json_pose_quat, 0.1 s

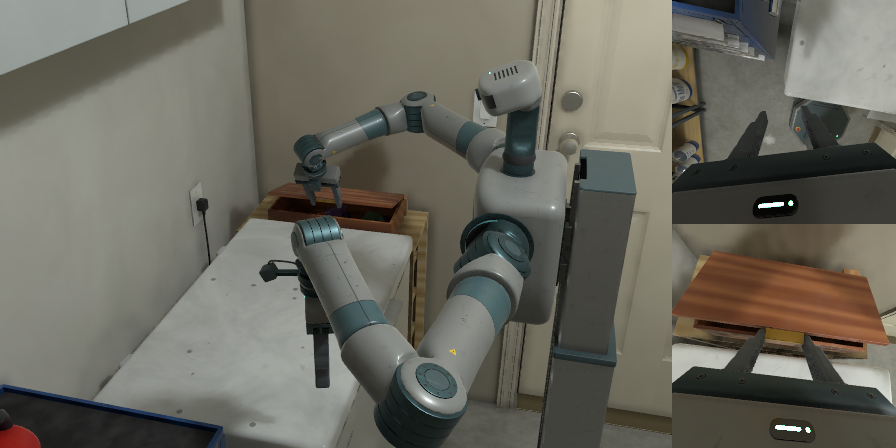R 626 -494 918, 1 -54 -84, -100 -1 0, 70. L 342 423 1043, 0 0 -100, 33 -94 0, 63. Base. Camera 5 1402 1854, 27 -85 -45, -96 -29 -2
{"right": {"position": [0.626, -0.494, 0.918], "rotation": [0.198, 0.681, -0.676, 0.200], "gripper": 0.070}, "left": {"position": [0.342, 0.423, 1.043], "rotation": [0.002, 0.986, 0.167, 0.000], "gripper": 0.063}, "base": [0.000, 0.000, 0.000]}

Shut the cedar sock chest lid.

{"right": {"position": [0.625, -0.487, 0.880], "rotation": [0.205, 0.679, -0.674, 0.208], "gripper": 0.066}}
